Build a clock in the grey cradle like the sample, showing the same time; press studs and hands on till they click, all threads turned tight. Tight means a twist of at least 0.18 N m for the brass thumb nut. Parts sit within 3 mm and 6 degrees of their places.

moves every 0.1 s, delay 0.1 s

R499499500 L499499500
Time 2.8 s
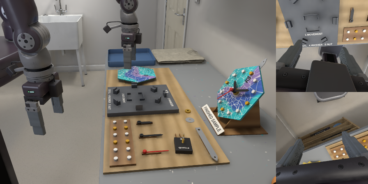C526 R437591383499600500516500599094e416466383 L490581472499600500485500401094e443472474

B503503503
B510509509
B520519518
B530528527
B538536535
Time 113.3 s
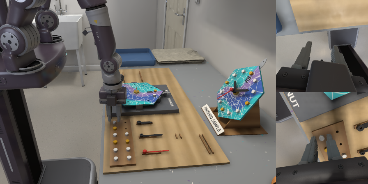C526 R475627437499600501600501493025e453502439 L448604562499600500481500402051e421483552

R499508500
R499504500
hold
hold
R499499500500500500475
hold
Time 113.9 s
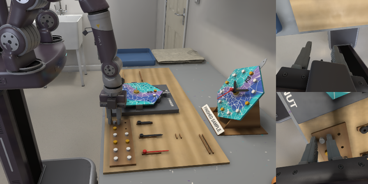C526 R475628437499600501600501493025e455504439 L448604562499600500481500402051e421483552

hold
hold
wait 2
R499495499
R499488500
R502481503
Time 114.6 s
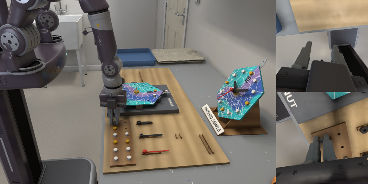C526 R475627437499600501600501493012e453502439 L448604562499600500481500402051e421483552

R509476508
R523475521
R538477534
R547482542
R550487543501500499500
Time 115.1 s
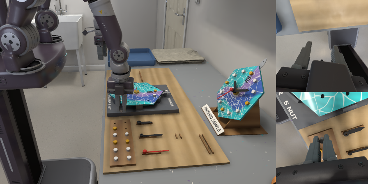C526 R487616447498600500600502493012e453498448 L448604562499600500481500402051e421483552

R549490542
R544494539
R532501529
R519507517
R508509507
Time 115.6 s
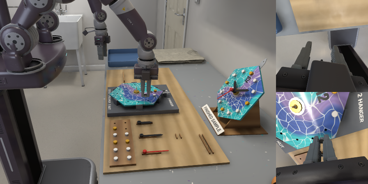C526 R509614465499600500600501494012e461507457 L448604562499600500481500402051e421483552

R502507502
hold
hold
hold
R499503499
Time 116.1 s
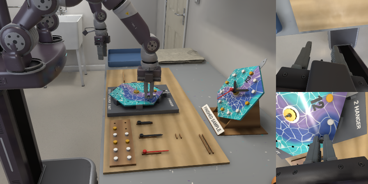C526 R510616466499600501600501494012e462508458 L448604562499600500481500402051e421483552

R499506499
R499507499
R499505500
R499504500
hold
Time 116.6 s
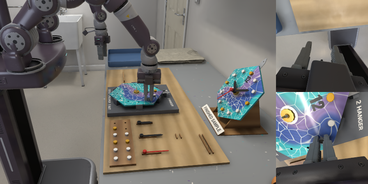C526 R510619466499600501600501494012e463510458 L448604562499600500481500402051e421483552

hold
R499502499
R499504499
R499506499
R499509499
R499510499
R499512499
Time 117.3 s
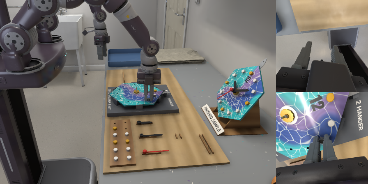C526 R510619466500600501600500493012e463511458 L448604562499600500481500402051e421483552

hold
R499511499
R499509499
R499506499
R499504499
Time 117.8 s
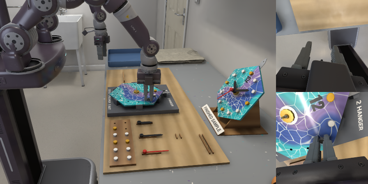C526 R510619466499600501600501493012e463511458 L448604562499600500481500402051e421483552

R499501499500500500510
hold
hold
hold
hold
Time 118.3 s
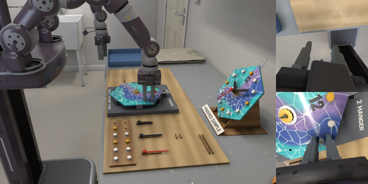C526 R510620466499600501600501493022e463511458 L448604562499600500481500402051e421483552

hold
hold
R499496500
R499491499500500500503
R497488497
R493488493
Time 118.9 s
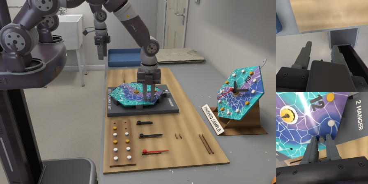C526 R509617466499600501600501493025e462508457 L448604562499600500481500402051e421483552

R482493480500499500500
R471499466500498500500
R463503456
R461505453500498501500
R460508453
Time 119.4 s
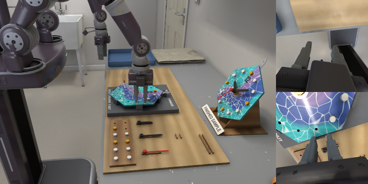C526 R495616449500600501600500496025e456501447 L448604562499600500481500402051e421483552

R460510454499499501500
R462511455499499500500
R465512459499498500500
R475513472
R486513484
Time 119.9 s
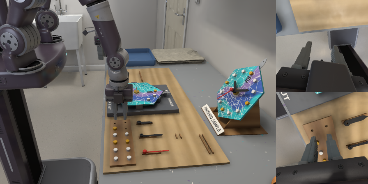C526 R477622428500600501600500499025e451500434 L448604562499600500481500402051e421483552

R494508494499500501500
hold
hold
hold
R499503499
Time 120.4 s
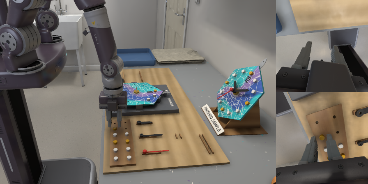C526 R476625427499600500600501499025e452502433 L448604562499600500481500402051e421483552

R500507500
R500509500
R499509500
R498505500
hold
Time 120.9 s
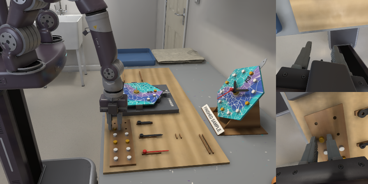C526 R476629427499600500600501499025e454505432 L448604562499600500481500402051e421483552

hold
R499499500500500500475
hold
hold
hold
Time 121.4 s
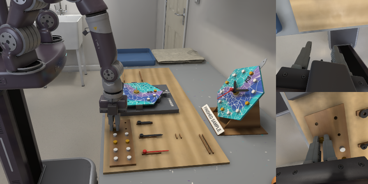C526 R476629427499600500600501499011e454505432 L448604562499600500481500402051e421483552

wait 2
R499495500
R500489500
R502484505
R506481512
R516480527
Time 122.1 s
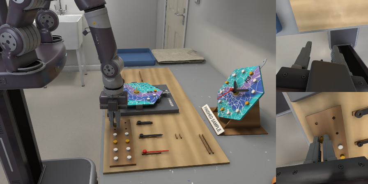C526 R477623429499600500600501498011e452501435 L448604562499600500481500402051e421483552

R526480541
R531481550501500500500
R532483552
R531486551
R528490546
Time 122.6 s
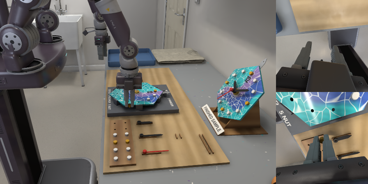C526 R493614452498600500600502498011e454499450 L448604562499600500481500402051e421483552

R520498532501500499500
R511506518
R504508507
R500506502
R499503500
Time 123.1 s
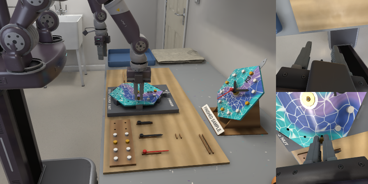C526 R499616462499600501600501498011e457503455 L448604562499600500481500402051e421483552

hold
hold
hold
R499502499
R499506500
R499507500
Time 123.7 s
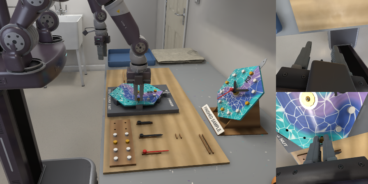C526 R499618462499600501600501498011e458504455 L448604562499600500481500402051e421483552

R500505500
R500502500
hold
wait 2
R499502499
R499504499
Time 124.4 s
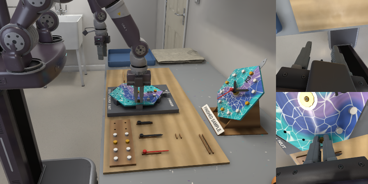C526 R499619462499600501600501498011e459505456 L448604562499600500481500402051e421483552

R499506499
R499508499
R499510499
R499511499
R499511499
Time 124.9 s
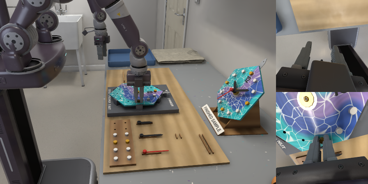C526 R499619462500600501600500498012e459506456 L448604562499600500481500402051e421483552

R499510499
R499508499
R499505499
R499503499
R499501499500500500510
R499500499
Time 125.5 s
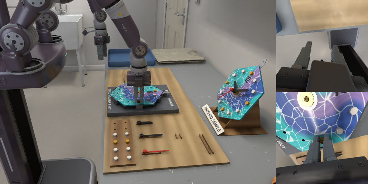C526 R499620462499600501600501498014e459505456 L448604562499600500481500402051e421483552

hold
hold
hold
R499499500
hold
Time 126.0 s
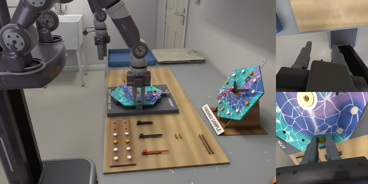C526 R499620462499600501600501498022e459505456 L448604562499600500481500402051e421483552

hold
R499495500
R499491499500500500503
R498487494
R496488485500499500500
R491494467
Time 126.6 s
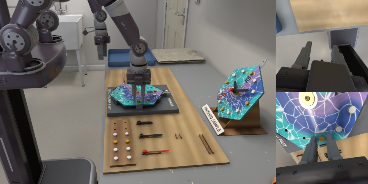C526 R498615459499600501600501499025e457502454 L448604562499600500481500402051e421483552

R486502449500498500500
R484508438500498500500
R483512436499498500500
R484513438499498500500
R484513443499498501500
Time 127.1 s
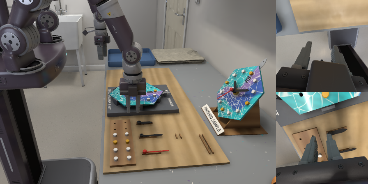C526 R492619433500600501600500502025e455502436 L448604562499600500481500402051e421483552

R488514458
R493514476
R497509490
hold
hold
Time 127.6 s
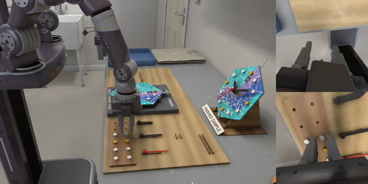C526 R488625418499600501600501503025e456506428 L448604562499600500481500402051e421483552

hold
hold
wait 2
R500499501
hold
hold
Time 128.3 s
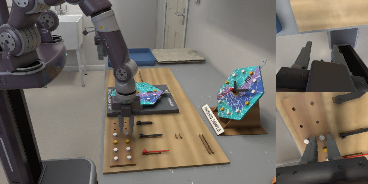C526 R488625418499600501600501503025e456506428 L448604562499600500481500402051e421483552

hold
R499503500
R499507500500499499500
R498509500
R499508500
R499505500
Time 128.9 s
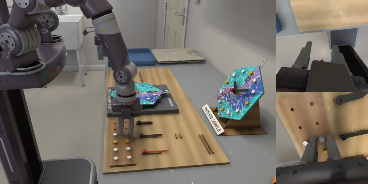C526 R487628418499600501600501504025e457508428 L448604562499600500481500402051e421483552

hold
hold
R499499501500500500475
hold
hold
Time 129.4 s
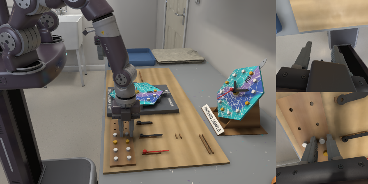C526 R487629418499600501600501504012e458509428 L448604562499600500481500402051e421483552

hold
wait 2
R499494500
R499488502
R499483510
R499481521
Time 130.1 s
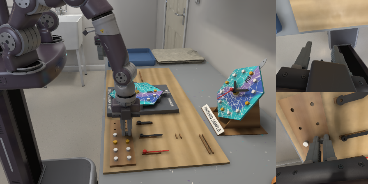C526 R488626419500600501600500504011e456506429 L448604562499600500481500402051e421483552

R499480539
R499481554
R499482562
R499484564
R498486563
